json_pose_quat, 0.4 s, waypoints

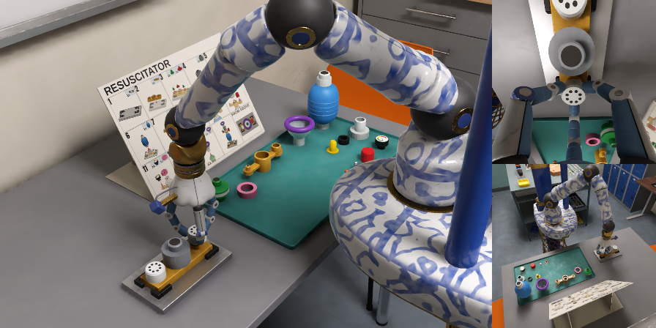R 429 265 68, 0 1 -100, 85 -53 -1, 31, tips 0 -24 145, 20 11 145, -20 12 145. Base. Camera -248 896 833, 54 -64 -55, -78 -63 -3
{"arm": {"position": [0.429, 0.265, 0.068], "rotation": [0.003, -0.875, -0.484, 0.001], "gripper": 0.031, "thumb": [0.000, -0.024, 0.145], "index": [0.020, 0.011, 0.145], "middle": [-0.020, 0.012, 0.145]}, "base": [0.000, 0.000, 0.000]}

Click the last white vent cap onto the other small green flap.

{"arm": {"position": [0.431, 0.268, 0.063], "rotation": [0.003, -0.875, -0.485, 0.000], "gripper": 0.017, "thumb": [0.000, 0.003, 0.131], "index": [-0.012, -0.010, 0.121], "middle": [0.014, -0.006, 0.121]}, "base": [0.000, 0.000, -0.001]}
